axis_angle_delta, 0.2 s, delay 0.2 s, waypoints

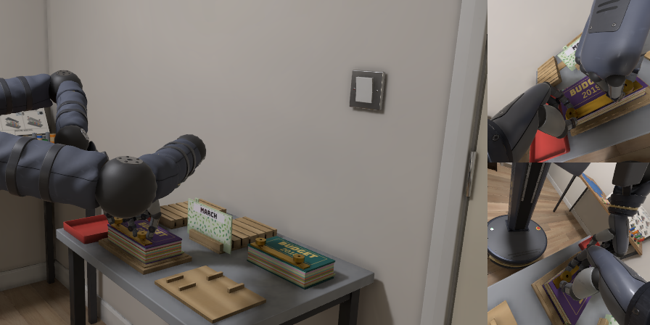R 470 -112 78, 0 0 -100, -63 78 0, 10, tips 15 29 124, 16 64 125, 6 44 66, -10 42 59, -21 40 53. L 449 7 78, 0 -1 -100, -97 -26 0, 8, tips 15 -31 123, 18 -63 125, 7 -45 63, -10 -43 56, -22 -42 51. Base. Camera 103 -1150 482, 50 84 -21, 86 -51 4

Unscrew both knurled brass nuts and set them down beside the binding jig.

right position: 0.0 -0.1 0.0; rotation: 0.00 0.00 1.00 21.0; gripper: 0.0; thumb: -0.1 0.5 -0.1; index: 0.1 -0.4 -0.1; middle: 0.0 0.0 0.0; ring: 0.0 0.0 0.0; little: 0.0 0.1 -0.1
left position: 0.0 -0.1 0.0; rotation: 0.02 0.01 1.00 21.0; gripper: 0.0; thumb: 0.3 -0.8 -0.2; index: 0.0 0.8 -0.2; middle: 0.0 0.1 0.1; ring: 0.0 0.0 0.0; little: 0.0 0.0 0.0
base: 0.0 0.0 -0.1
